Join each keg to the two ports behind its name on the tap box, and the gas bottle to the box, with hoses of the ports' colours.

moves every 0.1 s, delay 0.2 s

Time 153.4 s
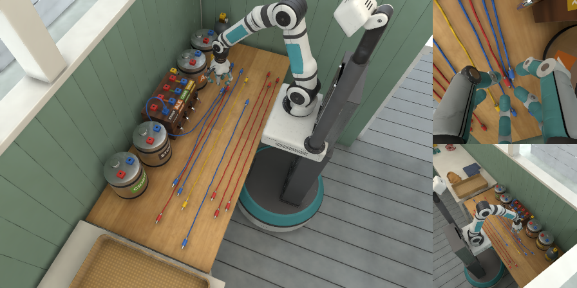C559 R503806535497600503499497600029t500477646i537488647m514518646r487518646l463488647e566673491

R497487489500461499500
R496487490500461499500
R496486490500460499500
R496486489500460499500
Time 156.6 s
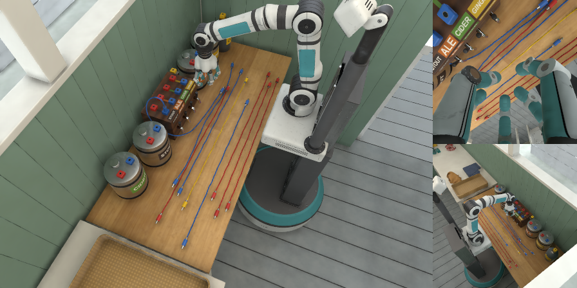C559 R489769501503600499586497449029t500477646i537488647m514518646r487518646l463488647e578668476

R502499502
R502499502
R502499501
hold
hold
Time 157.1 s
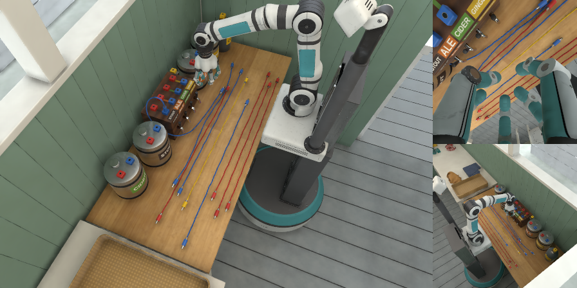C559 R489769502503600499586497449029t500477646i537488647m514518646r487518646l463488647e578668477

B500499500
B500492500
B501479500
B501464500
B502451500
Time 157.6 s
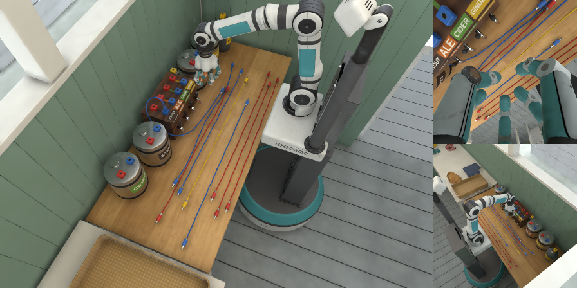C559 R490769504503600499586497449029t500477646i537488646m514518646r487518646l463488647e580668480

B502443500
B502440500
B502441500
B502446500
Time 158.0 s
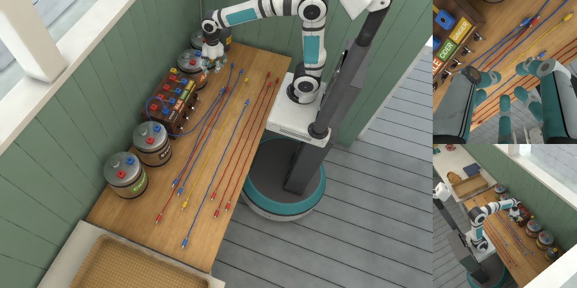C559 R499769527503600499586496449029t500477646i537488647m514518646r487518646l463488647e588668501

B502456500
B501469500
B501484500
hold
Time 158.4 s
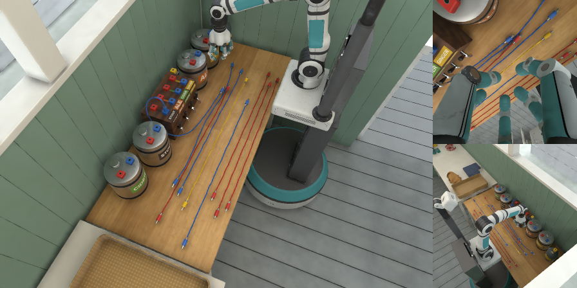C559 R506769545503600498586496449029t500477646i537488647m514518646r487518646l463488647e595668519

R500499497
hold
hold
hold
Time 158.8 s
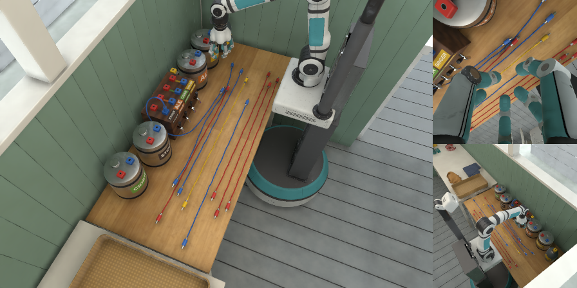C559 R506769545503600499586496449029t500477646i537488646m514518646r487518646l463488647e595668520

R502508502 B500500500
R502520501
R502538501
R502552503
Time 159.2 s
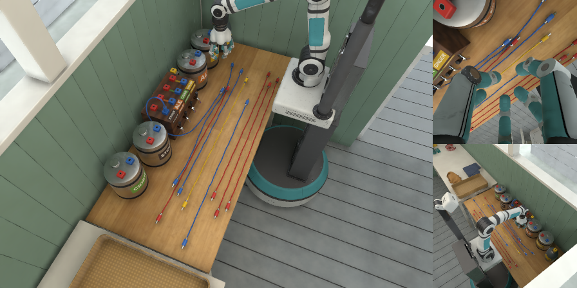C559 R506772545503600499586496449029t500477646i537488647m514518646r487518646l463488647e595668520

R503566504500500501500
R503573504
R503572503
R503566502
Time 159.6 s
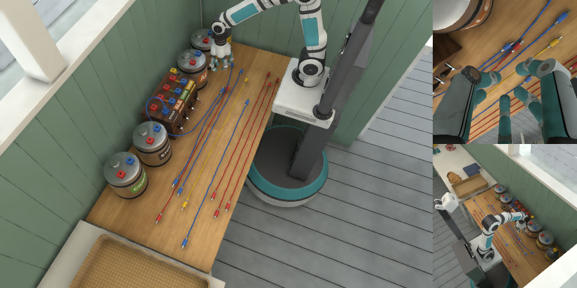C559 R507800546503600499586496449029t500477646i537488646m514518646r487518646l463488647e580673525

R503552501
R502536501
R501518501
hold
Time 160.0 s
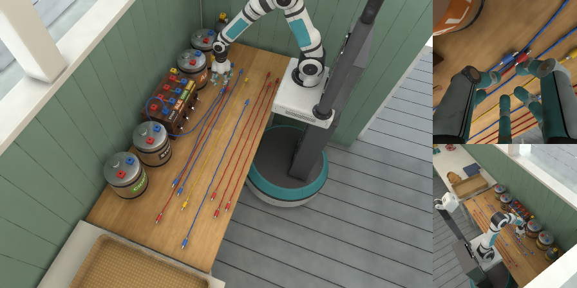C559 R507823547503600499586496449029t500477646i537488646m513518646r487518646l463488647e566680529

hold
hold
R501499500
hold
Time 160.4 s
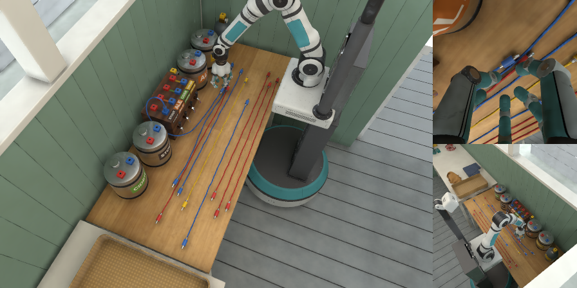C559 R507824547503600499586497449029t500477646i537488646m513518646r487518646l463488647e565681530

hold
R500499500
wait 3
R503512502504500500500i562480493l438480493
R504525504507500499500i575476483l425475483
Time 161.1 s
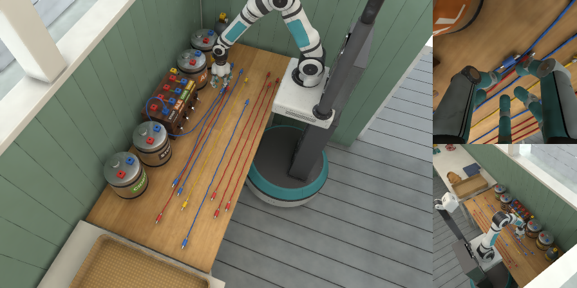C559 R507824547503600499586497449029t500477646i537488646m514518646r487518646l463488647e565681530

R504532504507500498500
R504531504506500499500i531490482l470490482
R503527502i511496492l490497492
R502522501
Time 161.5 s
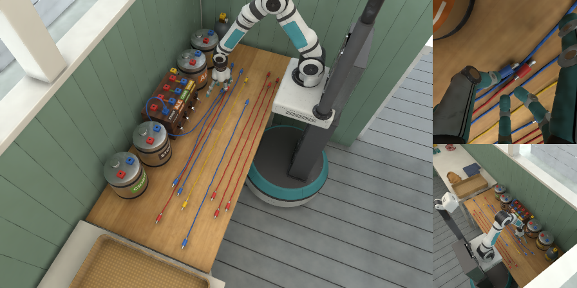C559 R508837548505600508586500448029t500477646i609465632m514518646r487518646l391464632e556687530

R499513502
R497506503
R495503504i501500499m501501501
R495502504
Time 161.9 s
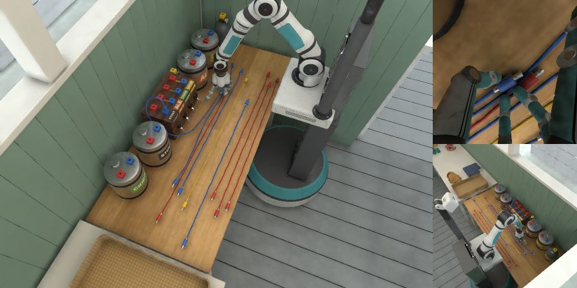C559 R508843549505599509586501449028t500477646i612464630m513517646r487518646l387463629e552691531

R498503503m501502501
R500505501i502499498
hold
R501503501r499501500
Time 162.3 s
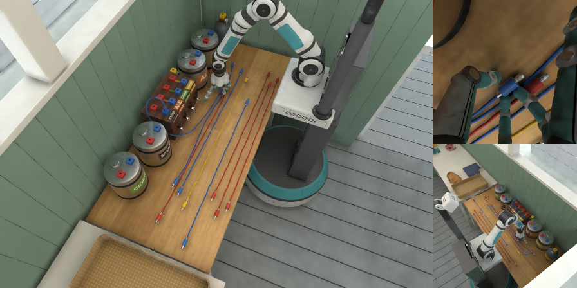C559 R506845550505599509586500449029t500477646i611464631m513518646r487518646l387463629e550693532

Ri501500499
Rr499501501
hold
Rt500501500m500500501r500500501
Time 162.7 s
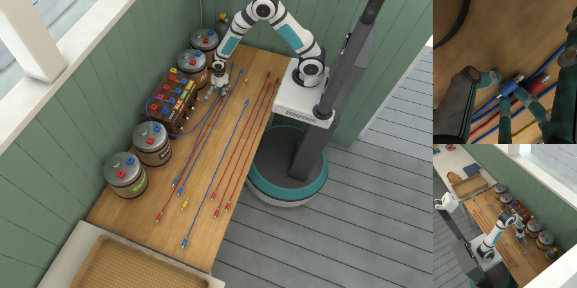C559 R506845550505599509586500449029t500477646i612464630m513518646r487518646l387463629e550693532

Rt500505500m498497501r502497501
hold
Rt500505500m497496500r503496500
Rt500505500m500501499r504495499
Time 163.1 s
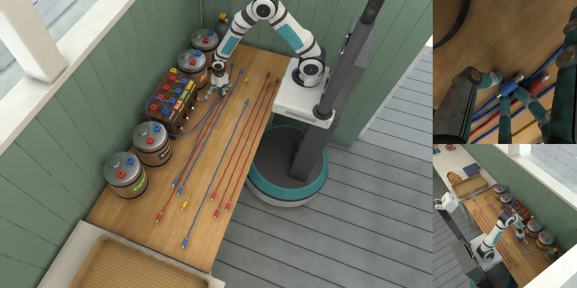C559 R506844550505599509586500449026t500480647i611464631m513518647r487517647l387463629e550693532

Rt500505500m500501499r503497499
Rt500505500r502499499
Rt500505500m500501500
Rt500506497m497496498r504493497
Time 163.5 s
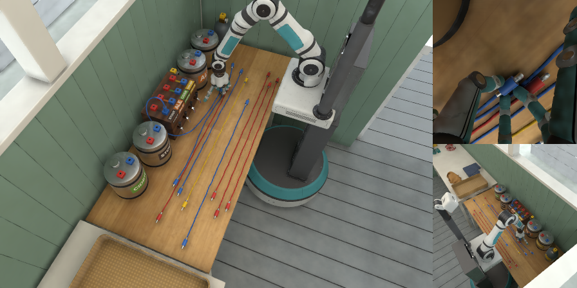C559 R506844550505599508586500449021t500486647i611464631m513517646r489517647l387463629e550693532

Rt500520486i499500501m489485490r513481488l503501502
Rt500531474i496501503m482475481r519472478l505502505
Rt500533470i493502505m480473477r521469474l506502505
Rt500531472i493502505l506502505
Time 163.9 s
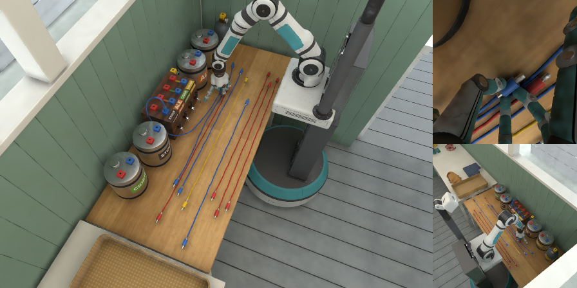C559 R506845550505600508586500448016t500491645i610464632m511516645r490516647l390464632e550693532

Ri494502505l506502505
Ri494502504m482474478l506502505
Ri494502504l506502504
Ri494502504l505502504
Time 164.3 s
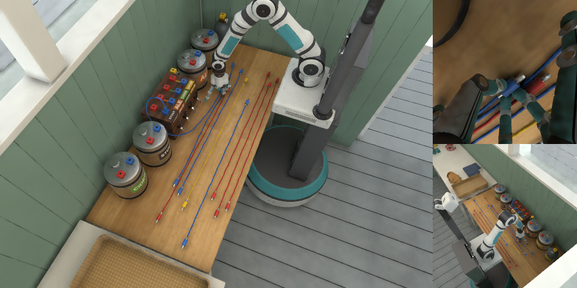C559 R506845550505600508586500448015t500492644i603466637m511516645r490516647l396466636e550693532

Ri508497493l502501502
Ri512496490
hold
Ri508498493
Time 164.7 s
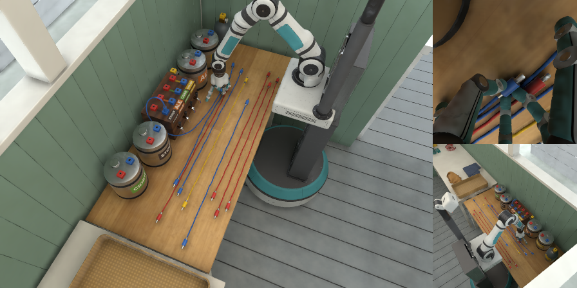C559 R506845550505600508586500448015t500492644i601467638m511516645r490516647l400468640e550693532

hold
Rr520470475l499499499
hold
hold
hold
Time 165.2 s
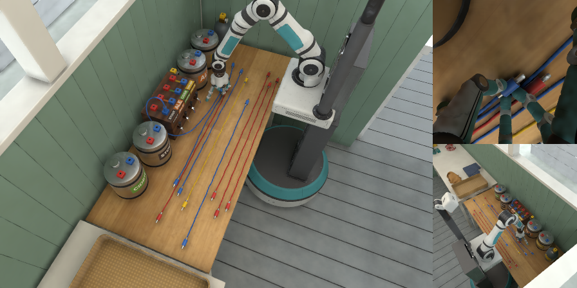C559 R506845550505600508586500448015t500492644i611464630m511516645r490516647l402468641e550693532

hold
R501492502
R501480502
R502461501496500502500l499500500
R503445499492502504500
R506439491494512507500
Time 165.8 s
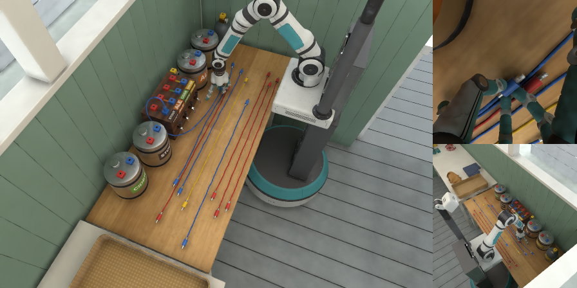C559 R506839550505600508586500449000t500500639i611464630m507510642r495509643l403468642e556688531

R509441481497524510500
R509456478499525509500
R505479488499514505500
hold
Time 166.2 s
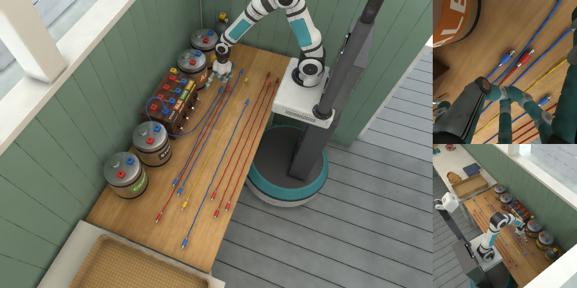C559 R508817546495600501575505434000t500502637i611464630m507508641r495508643l402468641e573676527

hold
R501490501500500500500t500497500i499500502m504507506r498502501l489496492
R502481502500499500500t500475509m507511506r491511504
R503486509500492497500t500475509i500500501r491511504
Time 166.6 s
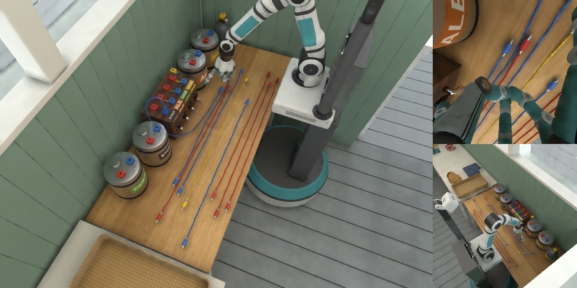C559 R508812543491600501566507425000t500502637i611464630m507508641r495508643l402468641e580673524

R501501517500484493500i501499499
R493521515499478492500l496499497
R485534508499477493500r499501500
R488538502499485496500i501500499l496499497
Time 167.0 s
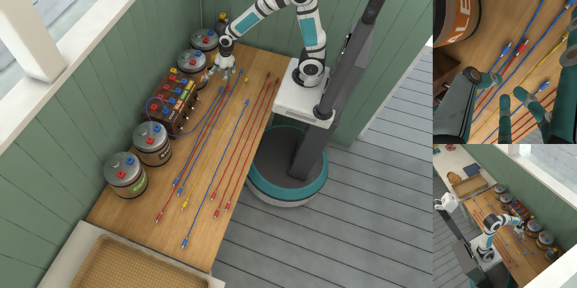C559 R509808546495600501574504433028t500478646i612464630m513518647r487518646l393465635e580673525

R496533500t500501500m500499500r501499500l496499496
R502519500
Rl497499497
hold
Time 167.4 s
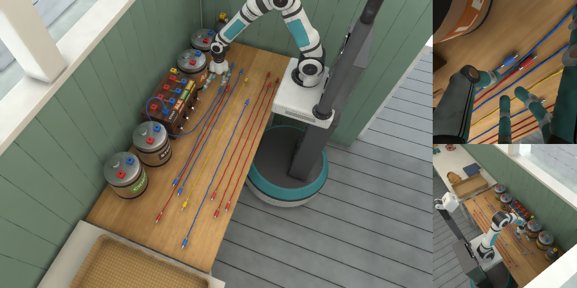C559 R505824548503600499587497451031t500477646i613463629m514519647r486519647l390464632e564682530

hold
R502511502503502499500
R503523503506503498500
R503530503507503498500
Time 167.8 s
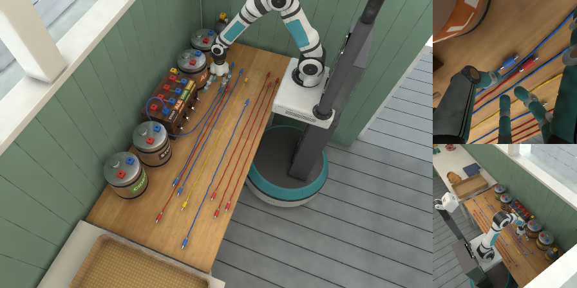C559 R505825548502600500587498451029t500477646i613463629m514518647r487518647l389464631e563682530

R504530503506503498500
R504526502504502499500
R502521501
R500514502
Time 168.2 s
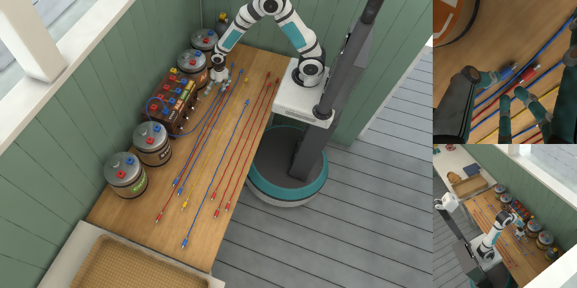C559 R506838550506599508585499447029t500477646i613463629m514518647r487518647l389464631e554689531

R497509503
R496504503
R497503503
R499504502
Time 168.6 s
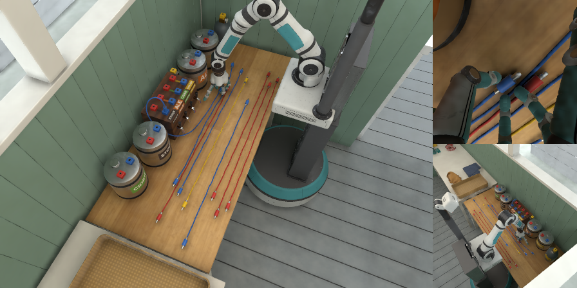C559 R505843550506599509585500447029t500477646i613463629m514518647r487518647l389464631e551692532

R500504501
R501502500
Rr499500500
R501501501
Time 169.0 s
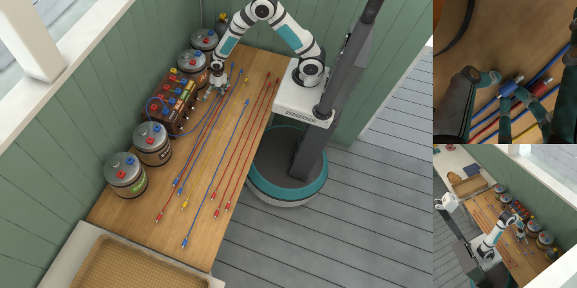C559 R504845551506599509585500447029t500477646i613463629m514518647r487518646l389464631e549694532

Rr498501501
Rt500501500m498498499r499500501
Rt500504500m496496500r501497501
hold
Rt500504500m497496500r502497501l499499499
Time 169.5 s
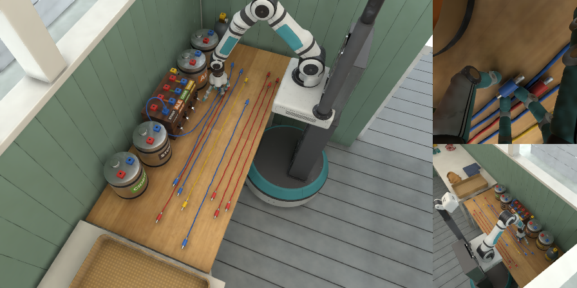C559 R504845551506599509585500447028t500478646i613463629m513518647r488518646l389464631e549694532

Rt500504500m497495499r502497500
Rt500504500m497495499r502497500
R501501501t500505500m497495500r500499501l499500499
Rt500513492i497501502m492490493r506491494l501501501
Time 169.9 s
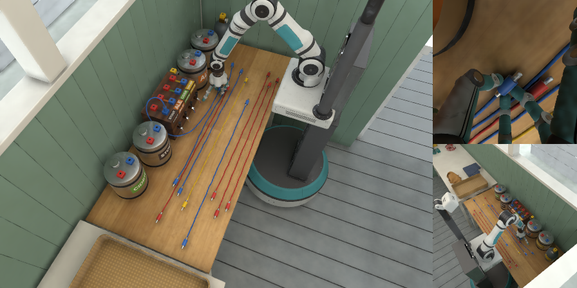C559 R504845551506599509585500447018t500483647i613463629m510513647r490514646l388463630e549694532

Rt500525481i494502505m485480482r513481485l503502503
Rt500534470i494502505m480472472r519474475l506502505
Rt500532472i494502505m481473474r518475477l506502505
Rt500531474i494502505m482473475r517475478l506502505
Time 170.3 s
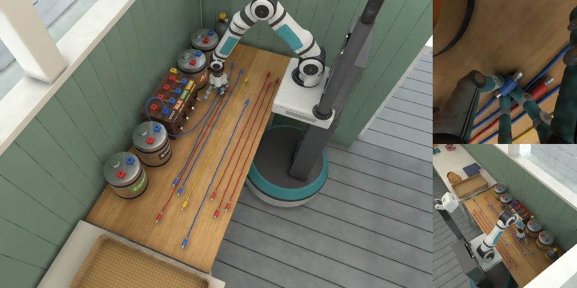C559 R504845551506599509585500447013t500486645i609465632m508512646r491513645l391465633e549694532

Rt500528478i494502505m484475478r515478481l504501503
Rt500527479i494502504l504501503
Ri494502504
Rt500523484m486479483r513481486l501500501
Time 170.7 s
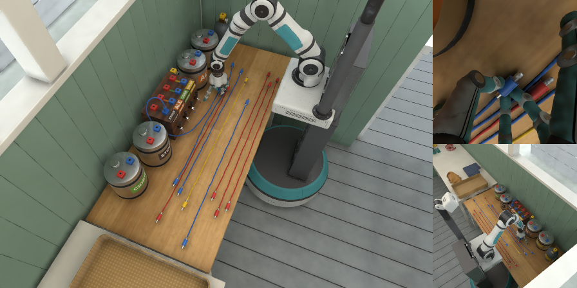C559 R504845551505599509585500447013t500486644i602467638m508512646r491513645l397466638e549694532

Rt500508495i501500499m495492495r505493496
Rt500499500i504499498m500501500r500501500l499500500
hold
Rm500501500r499501500
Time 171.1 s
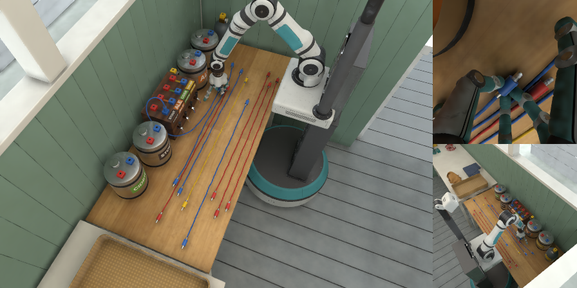C559 R504845551505599509585500447014t500485645i599468640m508512646r491513645l397467638e549694532

Rt500501499m500501500r499501500l501500501
Rt500498499m502503500r498503500l503501502
Rt500494500i503499497m505507500r496506501l499500500
Rt500492501i506498495m507508500r494508502l496499497
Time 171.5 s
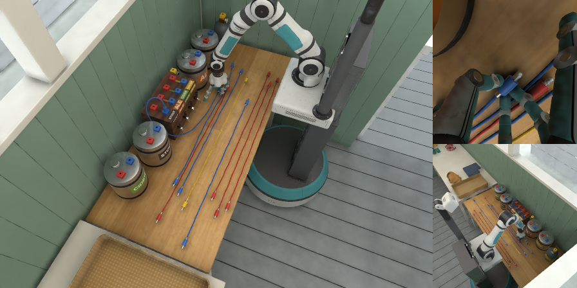C559 R504845551506599509585500447017t500483645i603467638m509514646r490514645l396466637e549694532

Rt500494501i508497493m505505500r494508502l494498495
Rt500497501i507497494m502502500r494508502l490497491
Rt500499501i505498496r494507502l495498495
Ri503499497r497503502l495498495
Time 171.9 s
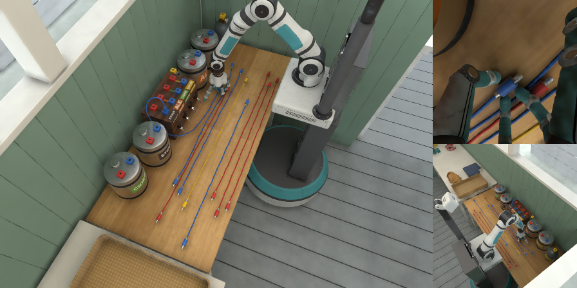C559 R504845551506599509585500447032t500476646i609464632m514520646r486519645l392465634e549694532

Rt500506497i499501501m496494497r502496499l499499499
Rt500514493i495502504m492489494r507489496l501500501
Rt500522487i494502505m488483489r512483491l504501503
Rt500527480i494502505m485479483r516478483l506502505
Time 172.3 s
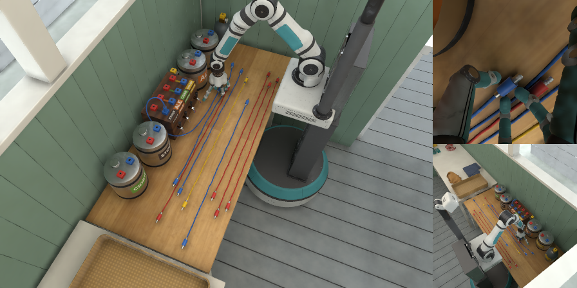C559 R504845551506599509585500447029t500479645i611464630m513518645r486519645l390464632e549694532

Rt500523483i494502505m487481485r514481485l507502505
Rt500518488i494502505m489485489r511485489l506502505
Rt500515491i494502504m491486491r509487491l506502505
Ri494502504r509486491l506502504
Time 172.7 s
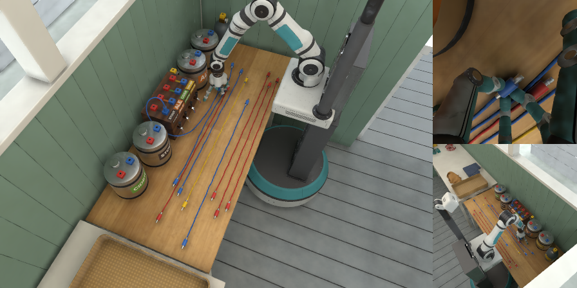C559 R504845551506599509585500447014t500487641i603467637m509513642r491514643l396466637e549694532

Rt500515490i493502504l504502503
Rt500516489i493502504m490485489
Rt500520486i494502504m488483487r511483487l505502503
Rt500517489i494502503m490486490r509486490
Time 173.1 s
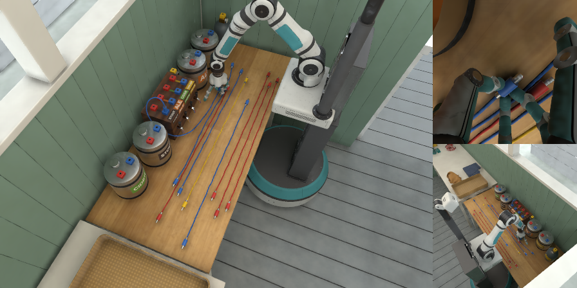C559 R504845551505599509585500447015t500486642i596469642m509513643r490514643l398467638e549694532

hold
Rt500520486i498500501m488483487r511483487l506502504
Rt500523483i499500500m487481484r513481485l506502504
Rt500525479m485478481r515479482
Rl506502504
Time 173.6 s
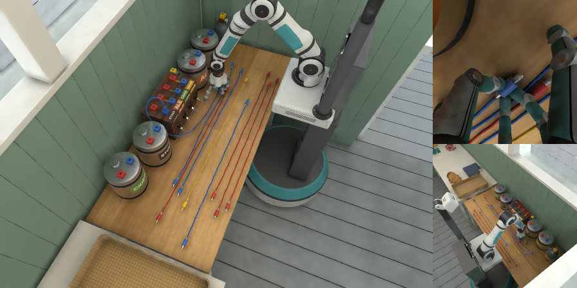C559 R504845551505600509585500447014t500487642i590470645m509513643r490514643l399467639e549694532

Rt500525480r515478482
Ri508498495
Ri516495490
Ri517495488
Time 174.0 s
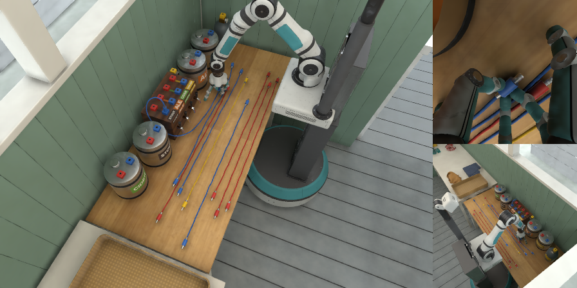C559 R504845551505600508585500447014t500487641i589471645m509513643r491514643l400467639e549694532

Ri516495488
hold
hold
hold
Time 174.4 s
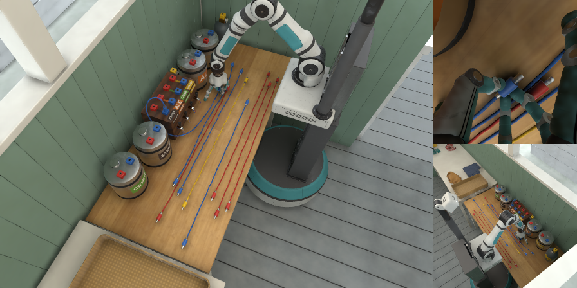C559 R504845551505600508585500447014t500487641i606466634m509513643r491514643l400467639e549694532

hold
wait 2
R501491501
R502480501499500500500
R502468500495500501500
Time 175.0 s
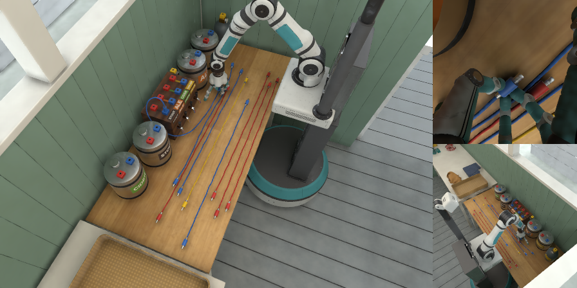C559 R504845551505600508585500447014t500487641i611464630m509513643r491514643l400467640e549694532

R505461496491499502500
R515462475493494502500
R525469451497490502500
R525477434500488501500
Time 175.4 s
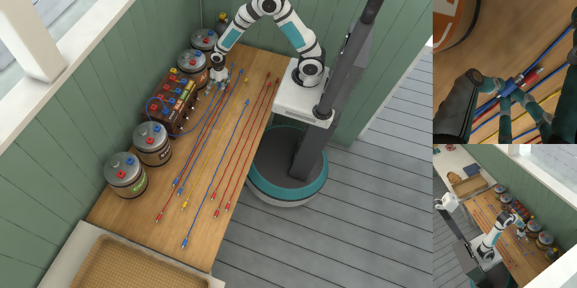C559 R505831549502600500585498448014t500487641i611464630m509513643r491514643l405469643e561683530

R520484428500489500500
R516490425499489500500
R514494425499489500500
R513500426499488501500
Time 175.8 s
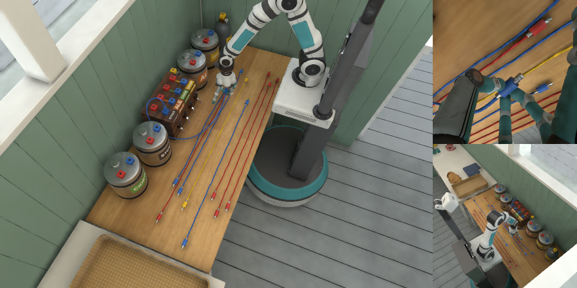C559 R514823525501600501592499461014t500487641i611464630m509513643r491514643l405469643e570677519

R512509431499489501500
R509526455499493500500
R504542482
R501544498
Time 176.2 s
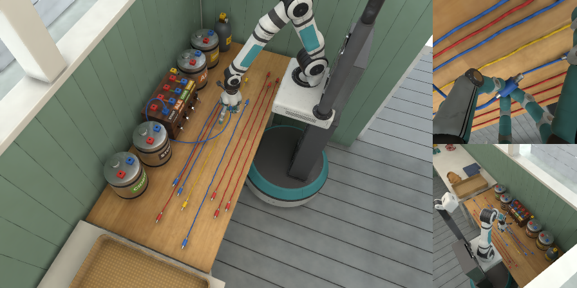C559 R519825491500600501598500478014t500487641i611464630m509513643r491514643l405469643e571677504

R500536501
R501526500
R501518500
R501509500
